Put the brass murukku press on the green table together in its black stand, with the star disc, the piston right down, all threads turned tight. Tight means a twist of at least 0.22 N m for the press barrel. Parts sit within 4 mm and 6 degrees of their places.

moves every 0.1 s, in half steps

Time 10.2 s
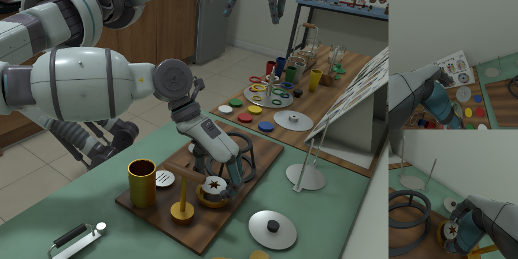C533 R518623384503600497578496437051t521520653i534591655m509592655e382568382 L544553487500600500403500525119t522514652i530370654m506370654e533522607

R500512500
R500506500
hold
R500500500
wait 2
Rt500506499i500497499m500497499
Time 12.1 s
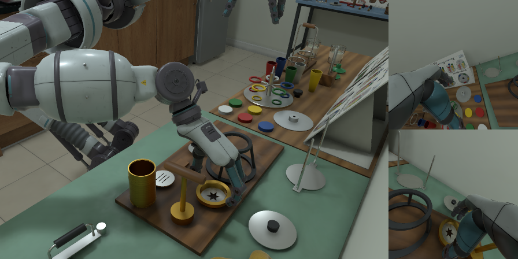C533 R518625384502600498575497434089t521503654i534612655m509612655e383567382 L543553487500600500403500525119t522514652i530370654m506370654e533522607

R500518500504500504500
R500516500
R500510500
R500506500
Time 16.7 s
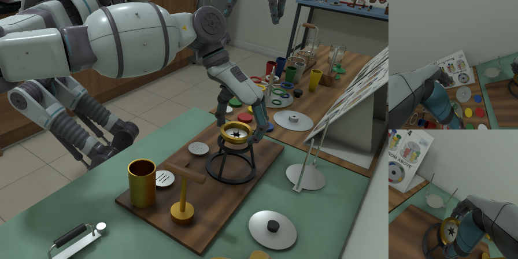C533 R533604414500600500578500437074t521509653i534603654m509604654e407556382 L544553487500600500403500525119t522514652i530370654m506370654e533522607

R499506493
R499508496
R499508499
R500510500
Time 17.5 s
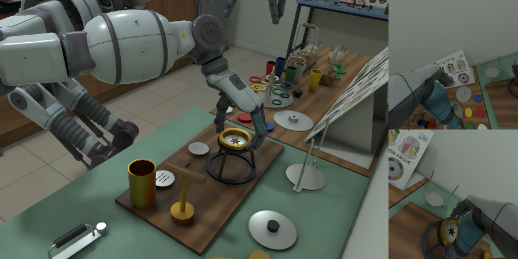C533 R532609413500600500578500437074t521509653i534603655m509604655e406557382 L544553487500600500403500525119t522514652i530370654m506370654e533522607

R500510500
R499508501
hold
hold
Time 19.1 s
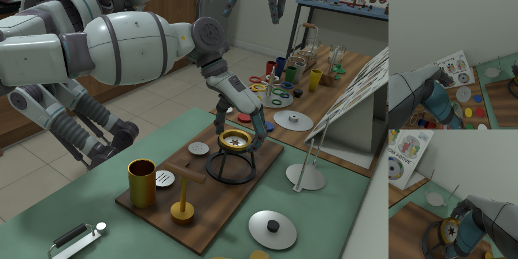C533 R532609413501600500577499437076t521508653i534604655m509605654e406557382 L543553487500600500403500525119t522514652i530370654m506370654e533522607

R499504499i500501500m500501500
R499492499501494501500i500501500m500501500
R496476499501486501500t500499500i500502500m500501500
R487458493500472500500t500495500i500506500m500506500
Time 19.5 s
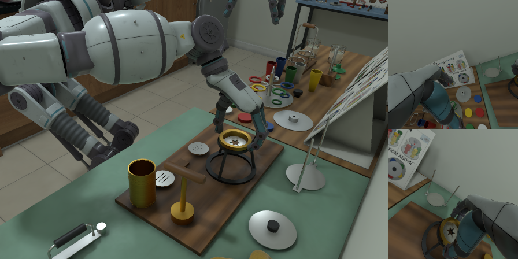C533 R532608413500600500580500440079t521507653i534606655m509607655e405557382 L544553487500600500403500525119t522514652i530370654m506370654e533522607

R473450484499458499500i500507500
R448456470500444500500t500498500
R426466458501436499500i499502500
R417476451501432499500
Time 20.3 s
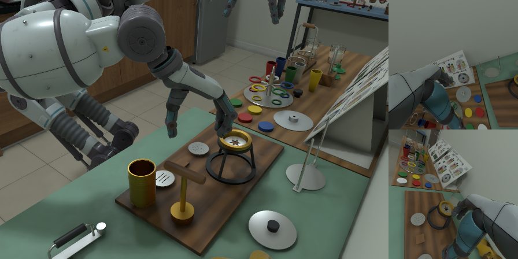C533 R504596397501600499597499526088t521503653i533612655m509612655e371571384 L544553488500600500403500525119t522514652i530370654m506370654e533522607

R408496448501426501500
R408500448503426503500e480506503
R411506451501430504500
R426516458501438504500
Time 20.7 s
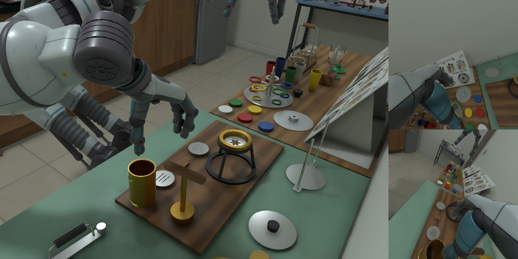C533 R485596386502600500570499571088t522503653i533612655m509612655e365574385 L543553487500600500403500525119t522514652i530370654m506370654e533522607

R449526472500448503500
R472532483500464503500
R487528493500482506500
R496520499
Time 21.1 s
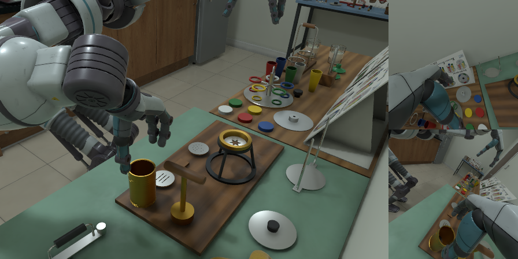C533 R477602382501600500548499588088t522503653i533612655m509612655e365574385 L544553487500600500403500525119t522514652i530370654m506370654e533522607

hold
hold
R500500500
hold
R499506499t500503500i500498500m500497500
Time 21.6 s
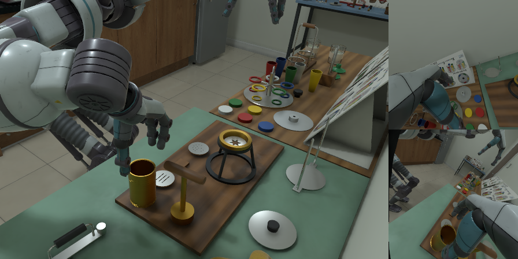C533 R477603382500600500548500588088t522503653i533612655m509612655e366574385 L544553487500600500403500525119t522514652i530370654m506370654e533522607

R494518494t500505500i500496500m500495500
R492532492i500496500
R494546494t500505500i500496500m500495500
R497546497t500504500i500496500m500495500
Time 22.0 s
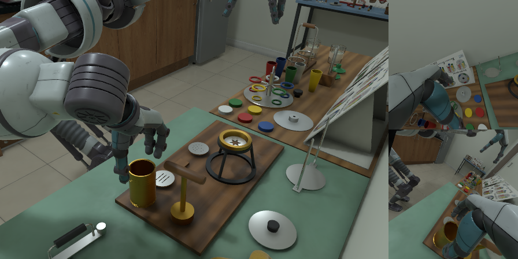C533 R476609381499600500548500588079t522508653i533608655m509607655e364575386 L543553487500600500403500525119t522514652i530370654m506370654e533522607

R500534500t500504500i500496500m500495500
R500518500t500504500i500496500m500495500
R500508500t500504500i500495500m500495500
Rt500504500m500495500
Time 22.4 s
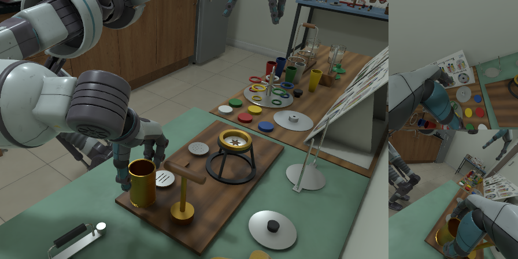C533 R476614381499600500548500588068t522513653i533603655m509601655e363576386 L544553487500600500403500525119t522514652i530370654m506370654e533522607

Rt500504500i500495500m500495500
Rt500504500i500495500m500499500
Rt500504500i500495500
R500500500t500504500i500495500
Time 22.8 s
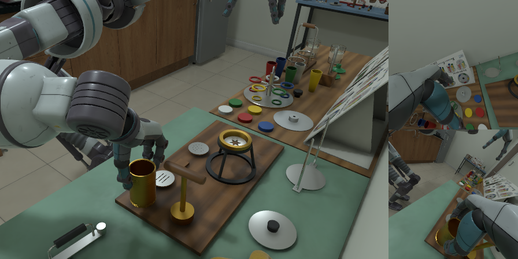C533 R476614381500600500548500588059t522518653i533597655m509599655e363576386 L544553488500600500403500525119t522514652i530370654m506370654e533522607

Rt500504500i500495500
Rt500504500i500499500
Rt499504500
Rt500499500i500499500m500499500
Rt500508499i500493499m500495499
Rt501518497i499488498m499490498
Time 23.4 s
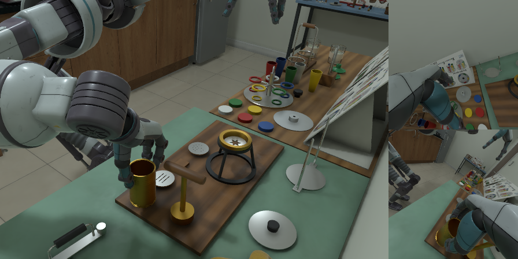C533 R476614381500600500548500588053t522522653i534594655m509597655e363576386 L544553487500600500403500525119t522514652i530370654m506370654e533522607

Rt502527494i499485497m499486496
hold
R500492500500498500500t502527494i499485497m500487497
R501480501500494500500
R511460514500480497500m500487497
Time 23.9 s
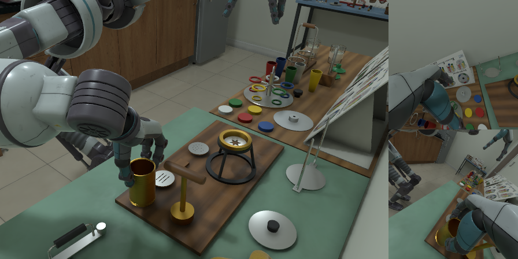C533 R476613381499600500546500589050t522523653i534593654m509596654e364576386 L544553487500600500403500525119t522514652i530370654m506370654e533522607

R530442535499458499500
R551432551500440500500
R571436557501430501500
R583444555501426501500e640424484
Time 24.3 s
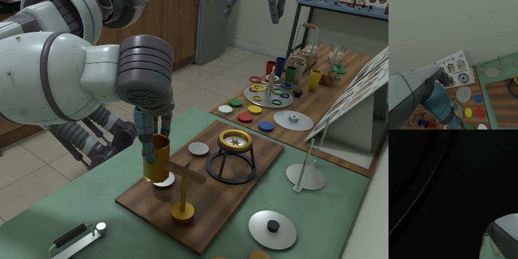C533 R485601390501600500509500600050t522523653i534593654m509596654e382565382 L543553487500600500403500525119t522514652i530370654m506370654e533522607

R593452551499424501500e653432494
R598458547499426501500e660434507
R599462545500426500500e657440518
R593464542500430500500e644446528
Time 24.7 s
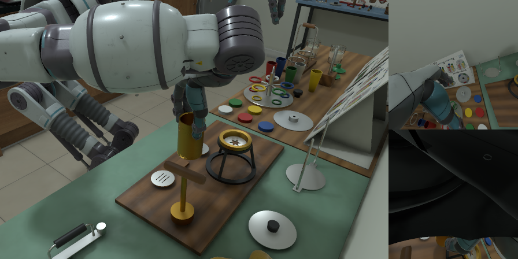C533 R505592399500600501456500590050t521523653i534593654m509596654e414552383 L544553487500600500403500525119t522514652i530370654m506370654e533522607

R582470537499440501500e623428538
R569476533497448500500e599402548
R565472531499450499500e591382562
R568472534499446499500e593382576
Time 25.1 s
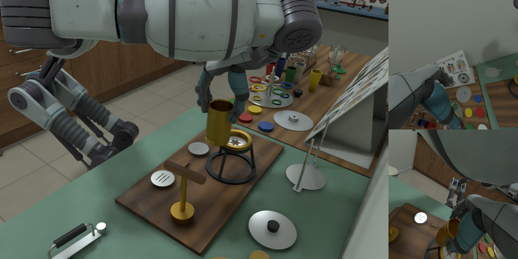C533 R521587407500600501423499564050t521523653i534593654m509596654e437533393 L544553487500600500403500525119t522514652i530370654m506370654e533522607

R565480531499448499500e588404576
R551496525496458499500e568440559
R531510514497470500500e541474535
R513518504499486499500e518496513
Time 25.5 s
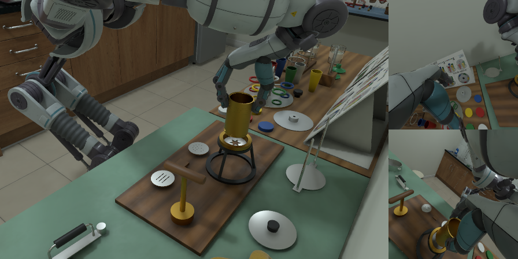C533 R532585412499600500407499537050t521523653i534593654m509596654e452520406 L544553488500600500403500525119t521514652i530370654m506370654e533522607

R501514499e504500501
R497506500
hold
hold
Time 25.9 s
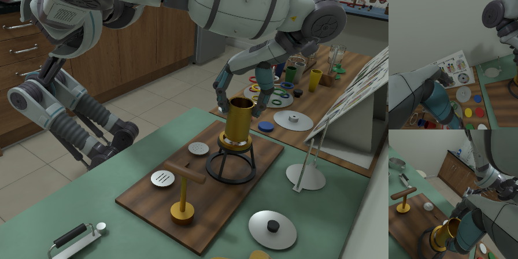C533 R532587412500600500407500536050t521523653i534593654m509596654e452520406 L543553487500600500403500525119t522514652i530370654m506370654e533522607

hold
hold
hold
R497500500
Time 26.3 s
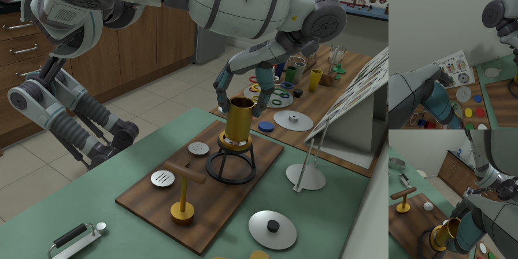C533 R532588412500600500407500536050t521523653i534593654m509596654e452520406 L544553487500600500403500525119t522514652i530370654m506370654e533522607

R496502499
R496504499
R497506497
R499508499
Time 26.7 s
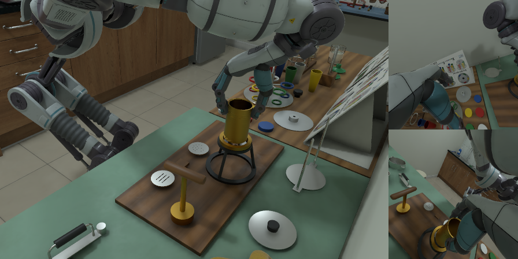C533 R532589412500600500407500536050t521523653i534593654m509596654e451520405 L544553487500600500403500525119t522514652i530370654m506370654e533522607

R500508500
R499506501
R499506501
R499506501t503527494i497485498
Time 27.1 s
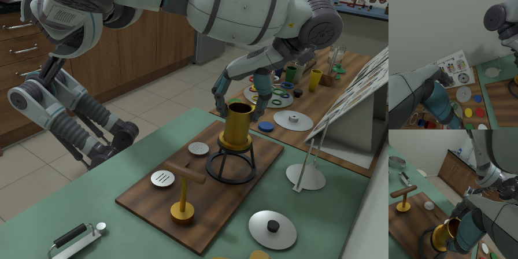C533 R532591412500600500407500536050t521523653i534593654m509596654e452521405 L544553487500600500403500525119t522514652i530370654m506370654e533522607

R500506500
R500508500
R500512500
R500498500
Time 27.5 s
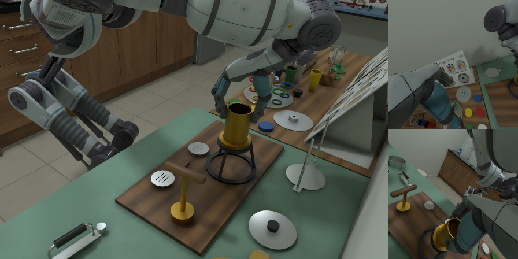C533 R531592412500600500407500536050t522523653i533593655m509596654e452521405 L543553488500600500403500525119t522514652i530370654m506370654e533522607

hold
hold
hold
hold
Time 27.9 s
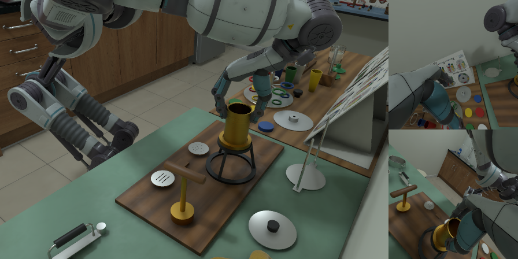C533 R531592412500600500407500536051t522523653i533593655m509596654e452521405 L544553487500600500403500525119t522514652i530370654m506370654e533522607

hold
R500500500500502500500
R500500500500514500500
R500502500500530500500
R499504499500550500500
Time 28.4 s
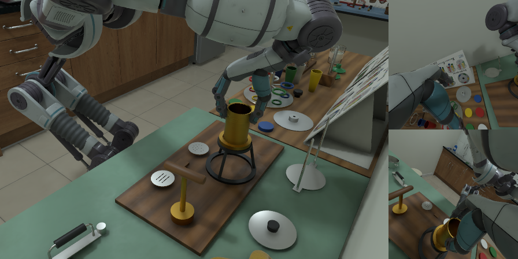C533 R531592412500600500411500546050t522523653i533593655m509596654e451522404 L544553488500600500403500525119t522514652i530370654m506370654e533522607

R497504500500564500500
R497502500503574500500
R499504499503576500500
R497504500501578499500
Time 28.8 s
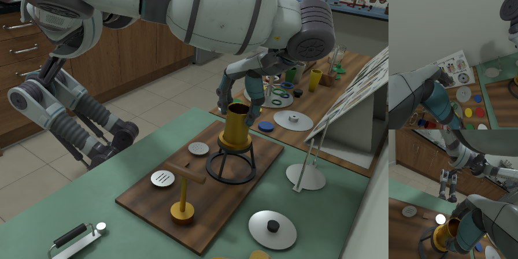C533 R531592412499600500445500583050t522523653i533593655m509596654e443523400 L543553487500600500403500525119t522514652i530370654m506370654e533522607

R497502500501578499500
R499504499501578499500
R499504499501578499500
R497504500501578499500
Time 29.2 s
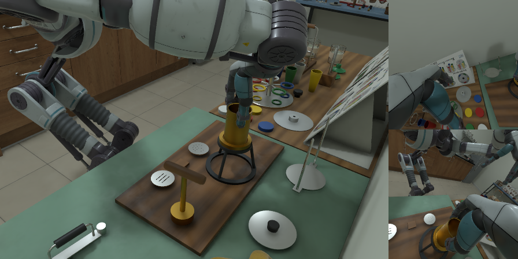C533 R531592412499600499498501600050t522523653i533593655m509596654e428525394 L543553488500600500403500525119t522514652i530370654m506370654e533522607

R497504500501578499500
R499504499501578499500
R499504499499578499500
R499504499499578499500
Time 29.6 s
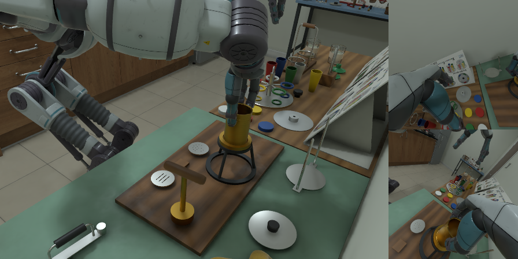C533 R531592413499600500553501585050t522523653i533593655m509596654e411526390 L543553488500600500403500525119t521514652i530370654m506370654e533522607

R499506501500578497500
R499506501500578497500
R500504500499576499500
R500506500497576500500
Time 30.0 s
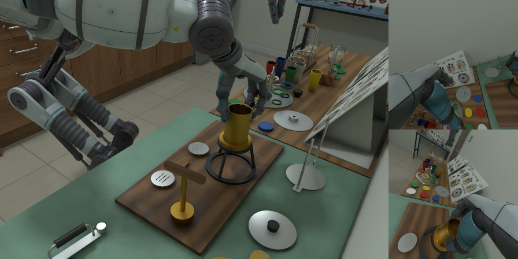C533 R531592413500600501590500543050t522523653i533593655m509596654e399519392 L543553487500600500403500525119t522514652i530370654m506370654e533522607

R501506501497578500500
R500510500500578500500
R494522497507578499500t501527494
R494510497494568503500
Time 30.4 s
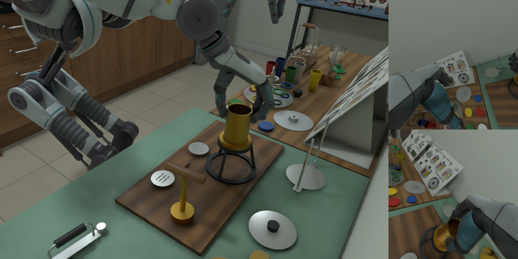C533 R531593414501600504599499487050t522523653i533593655m509596654e403489412 L543553488500600500403500525119t522514652i530370654m506370654e533522607

R494500497479556510500
R499502499483568511500
R503504500499596501500
R504506499504606493500
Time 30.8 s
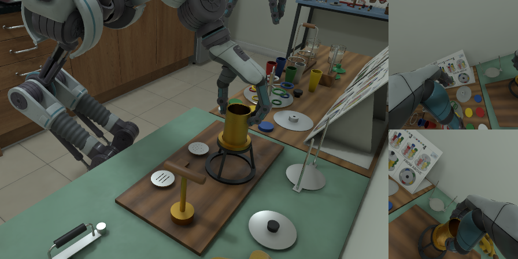C533 R531592414498600499583501444050t522524653i533593655m509596654e415474429 L544553488500600500403500525119t522514652i530370654m506370654e533522607

R504506499501600496500
R504508499499588501500
R504508499499580504500
R503508497499578504500
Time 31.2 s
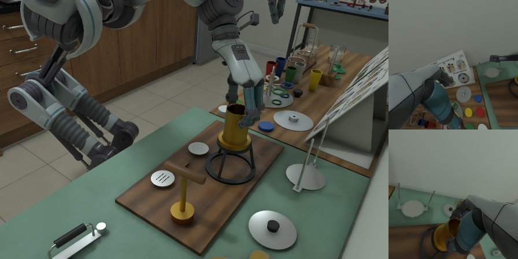C533 R532592413501600501530500405050t521523653i533593655m509596654e426478429 L543553488500600500403500525119t521514652i530370654m506370654e533522607

R501508499500576503500
R501508499500576503500
R501508499500578503500
R501506499501578504500
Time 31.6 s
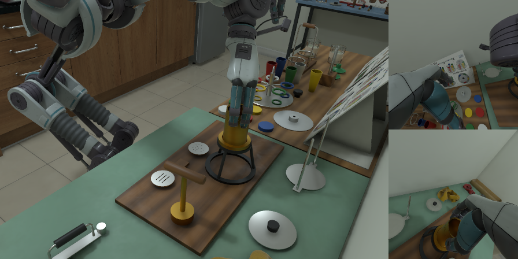C533 R532592412502600500474500404050t521523653i533593655m509596654e439484427 L543553487500600500403500525119t522514652i530370654m506370654e533522607

R501506499501576504500t504527494i499486497
R501508499501576504500
R500506500500578503500
R501506499501576501500
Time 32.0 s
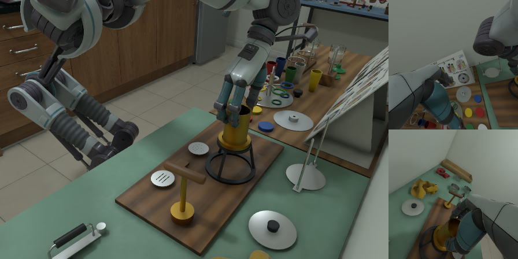C533 R532592412501600499426500433050t521524653i534593655m509596654e450492425 L543553487500600500403500525119t522514652i530370654m506370654e533522607

R501506499501568501500
R500506500503556503500
R501506501501532501500
R501506501501512501500
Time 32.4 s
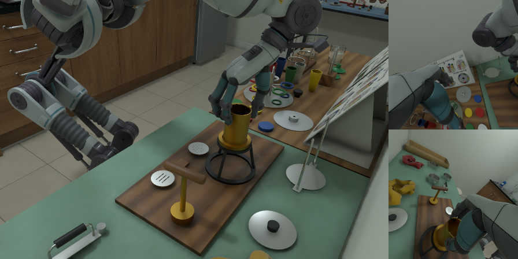C533 R532592412500600500406500466050t522524653i534593655m509596654e455497424 L543553487500600500403500525119t522514652i530370654m506370654e533522607

hold
hold
R500498500500500500500
hold
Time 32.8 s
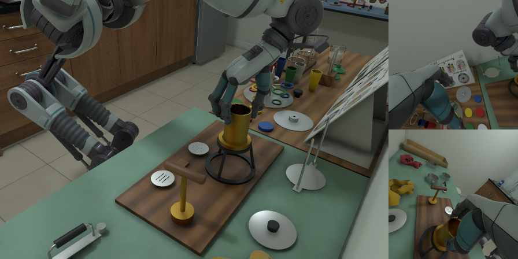C533 R532592412500600500405500468050t522524653i534593655m509596654e455497424 L543553487500600500403500525119t522514652i530370654m506370654e533522607

hold
hold
R500498500
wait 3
R500502500500498500500t503524495i498487498m500488497
R500508500500494500500t501511498i499494499m500495499e500508492
R499506501501492501500t499500500i501500500m500500501e496508490
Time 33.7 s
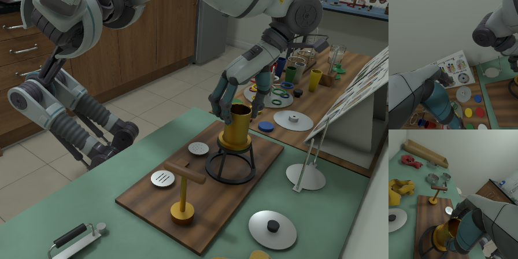C533 R532592412500600500406500466051t523523653i534593655m509596654e455498423 L543553488500600500403500525119t522514652i530370654m506370654e533522607

R499504501501490501500t499499500i500501500m500501500e493504493
R499502501500486500500e490504490
R497500503500480500500t499500500i500501500m500501500e484508482
R497498500500466500500t499499500i500502500m500502500e477512475
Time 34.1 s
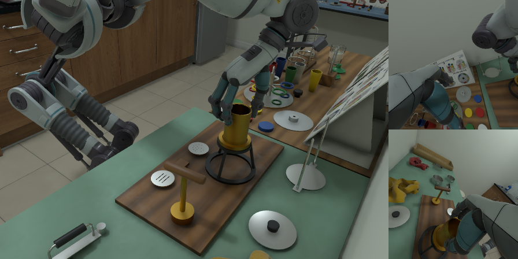C533 R532592412500600500410500456055t522521653i534595655m509598654e453499421 L544553487500600500403500525119t522514652i530370654m506370654e533522607

R497500500500448500500t499494500i500506500m500506500
R497500500500426500500t499492500i499508500m500507500
R499498501501408499500t499492500i499505500m500504500
R499498501500400497500t500497500i500502500
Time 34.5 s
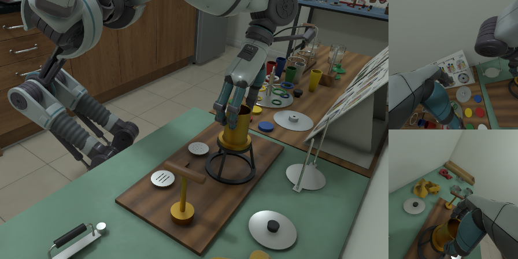C533 R531592412499600501443500418069t521513653i534602655m509604655e444498416 L544553488500600500403500525119t522514652i530370654m506370654e533522607

R497498500500398497500m500498500
R497500497500398497500t500502500
R497500497500400497500m500499500
R499500499500400497500
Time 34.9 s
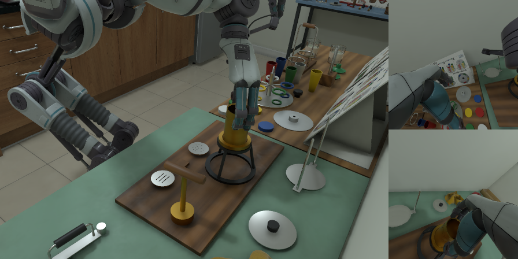C533 R531592412499600500513500401068t521513653i534602655m509602655e424502405 L544553487500600500403500525119t522514652i530370654m506370654e533522607

R497498500501398499500
R497500500503402497500
R499500499503406497500
R500500497503412497500
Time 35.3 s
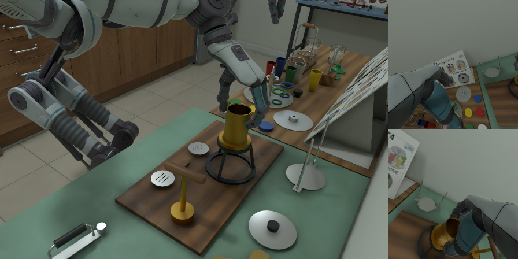C533 R531592412499600499575501434068t521514653i534602655m509602655e404517393 L543553487500600500403500525119t522514652i530370654m506370654e533522607

R500500497503418497500
R500500497503422497500
R500498497503426497500
R500500497503430497500
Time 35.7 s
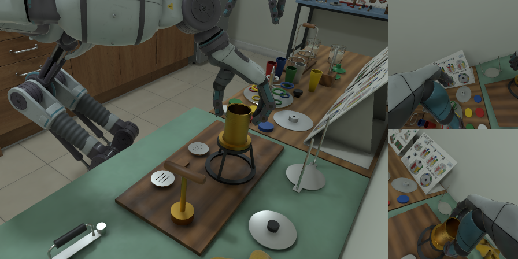C533 R531592412499600499599501487068t521514653i534602655m509602655e395531387 L543553487500600500403500525119t522514652i530370654m506370654e533522607

R501500499503430497500
R501500499503430500500
R501500499503428500500
R503500500503426500500
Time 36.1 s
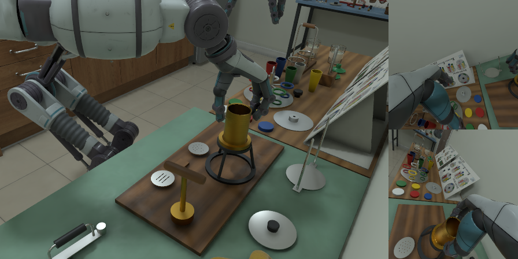C533 R531592412500600499593500538068t521514653i534602655m509602655e397537385 L543553487500600500403500525119t522514652i530370654m506370654e533522607

R503500500503422500500
R503500500501420501500
R503502500501414501500
R504502501503406503500
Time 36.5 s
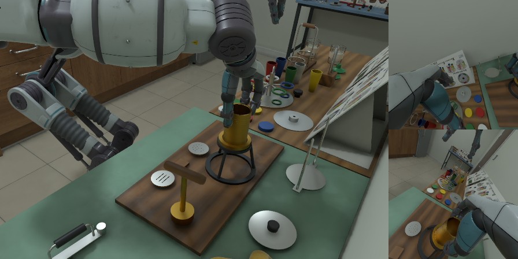C533 R531592412501600499555501583068t521514653i534602655m509602655e409536386 L543553487500600500403500525119t522514652i530370654m506370654e533522607

R504502501503402503500
R503502503501400501500
R503502503501398501500
R503500503500398503500
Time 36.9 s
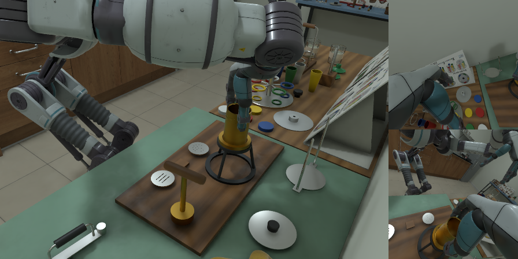C533 R531592412502600500486500599068t521514653i534602655m509602655e430534391 L544553487500600500403500525119t522514652i530370654m506370654e533522607

R503502503497398503500
R503502503497400503500e585476542
R501500504499412504500
R501498504499430504500
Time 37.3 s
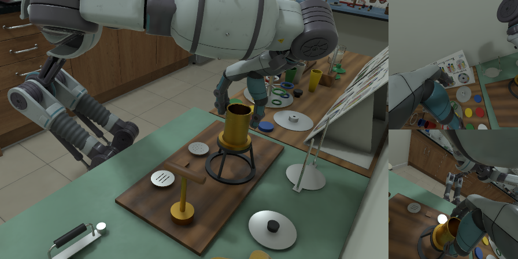C533 R531592412501600501425500566068t521514653i534602655m509602655e446530398 L544553487500600500403500525119t522514652i530370654m506370654e533522607

R500500503499460501500
R500500500499486501500
hold
hold
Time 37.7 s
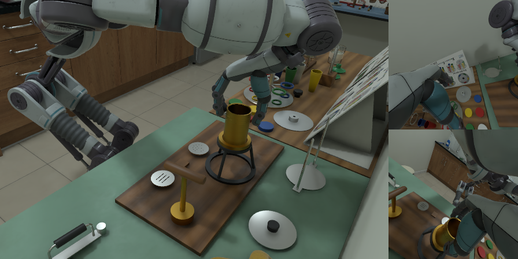C533 R531592412500600501414500552068t521514653i534602655m509602655e449529400 L543553487500600500403500525119t522514652i530370654m506370654e533522607

Rt500501500i500499500m500499500
Rt500504500i500495500m500495500
R500500500500504500500t500505500
R500500500500508500500i500495500m500495500
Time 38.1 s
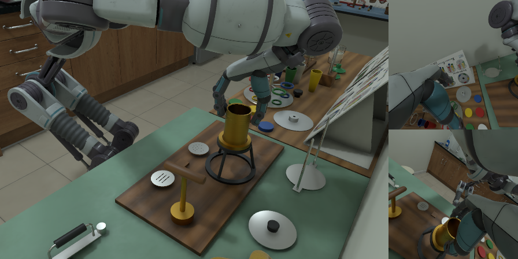C533 R531592412500600500415500553061t521517653i534599655m509599655e449529400 L544553488500600500403500525119t521514652i530370654m506370654e533522607

R500500500500510500500t500504500i500495500m500495500
R500500500500512500500t500504500i500495500m500495500
R500500500500518500500t500504500i500499500m500499500
R501502499500532500500t500502500i499498500m500498500
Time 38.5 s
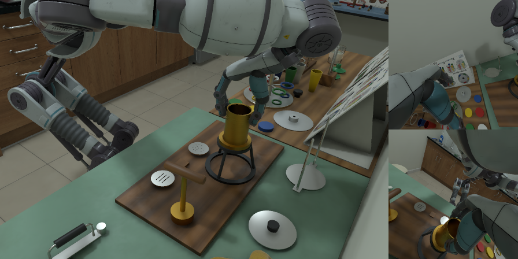C533 R531592412500600500420500561055t521520654i534595655m509595655e448530399 L543553487500600500403500525119t522514652i530370654m506370654e533522607

R501504499500548500500t501513498i499493499m500493498
R499506499500562500500t502522496i499488498m500488497
R499508499500572500500t502526494i499486497m499486496
R500506497500576500500t502527494i498485497m499485496
